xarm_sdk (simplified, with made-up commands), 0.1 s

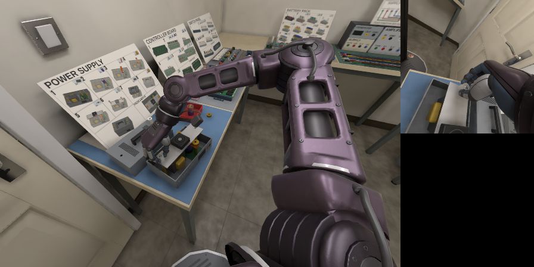R 408 -79 112, 0 0 -100, -16 99 0, 11, tips 13 27 104, 20 50 105, 6 51 106, -8 36 47, -18 35 43. Base. Head -31 46. Camera 120 -44 482, 60 -36 -72, -51 -86 0
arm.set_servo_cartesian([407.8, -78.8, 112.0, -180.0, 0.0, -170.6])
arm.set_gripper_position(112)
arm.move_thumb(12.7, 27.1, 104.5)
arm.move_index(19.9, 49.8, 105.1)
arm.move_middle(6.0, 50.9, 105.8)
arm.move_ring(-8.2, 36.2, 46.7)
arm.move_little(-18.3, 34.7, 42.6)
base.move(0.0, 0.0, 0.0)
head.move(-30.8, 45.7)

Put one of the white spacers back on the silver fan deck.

arm.set_servo_cartesian([408.2, -78.4, 107.6, -179.9, 0.0, -170.6])
arm.set_gripper_position(0)
arm.move_thumb(12.8, 37.6, 101.4)
arm.move_index(19.1, 45.7, 103.9)
arm.move_middle(5.5, 44.5, 103.2)
arm.move_ring(-8.3, 35.5, 47.3)
arm.move_little(-17.8, 34.0, 43.1)
base.move(-0.1, 0.2, 0.0)
